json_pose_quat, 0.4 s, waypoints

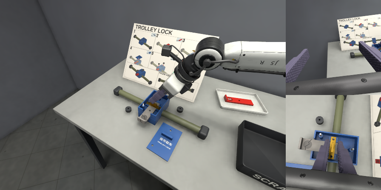R 519 -69 892, 31 41 -86, 80 -60 0, 20. L 426 414 1056, 81 -58 -7, -58 -81 3, 128. Base. Camera 153 -4 1253, 73 -3 -68, -5 -100 0
{"right": {"position": [0.519, -0.069, 0.892], "rotation": [0.119, -0.861, -0.432, -0.240], "gripper": 0.020}, "left": {"position": [0.426, 0.414, 1.056], "rotation": [0.218, 0.699, -0.214, 0.646], "gripper": 0.128}, "base": [0.000, 0.000, 0.000]}

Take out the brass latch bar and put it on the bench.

{"right": {"position": [0.519, -0.069, 0.867]}, "left": {"position": [0.426, 0.414, 1.057]}}
